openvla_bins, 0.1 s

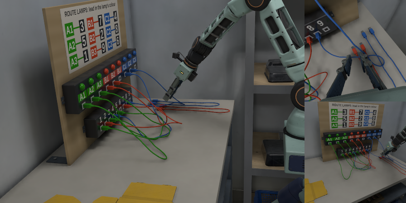R 76 -28 1618, -46 71 53, 46 -31 83, 27. Base. Camera 570, -7 -95 -32

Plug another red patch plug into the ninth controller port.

121 132 133 130 126 127 56 128 128 128
